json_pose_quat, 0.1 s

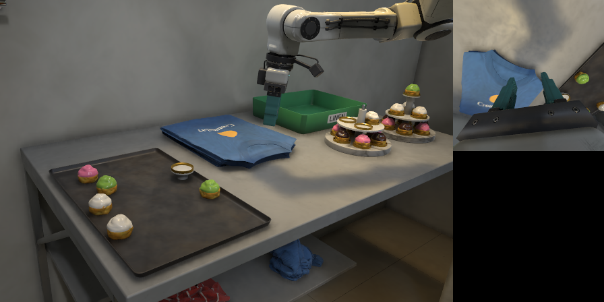R 683 -93 142, 6 3 -100, -45 89 0, 51. Base. Camera 196 719 410, 57 -74 -36, -78 -62 5
{"arm": {"position": [0.683, -0.093, 0.142], "rotation": [0.033, -0.229, 0.973, 0.008], "gripper": 0.051}, "base": [0.000, 0.000, 0.000]}

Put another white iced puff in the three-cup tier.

{"arm": {"position": [0.703, -0.030, 0.133], "rotation": [0.032, -0.230, 0.973, 0.008]}}
